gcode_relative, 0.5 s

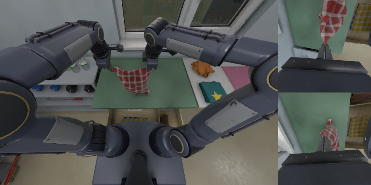R 428 -61 1088, 23 0 -97, -97 0 -23, 2. L 428 167 1089, 24 0 -97, -97 0 -24, 2. Base. Head 0 60. Camera 38 0 1481, 50 0 -87, 0 -100 0

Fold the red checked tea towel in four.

T1 G91 G1 X-2.7 Y0.0 Z46.2 A-0.2 B-4.7 C0.0 S1.9
T2 G91 G1 X-2.5 Y-0.2 Z47.2 A-0.2 B-4.5 C0.0 S2.2
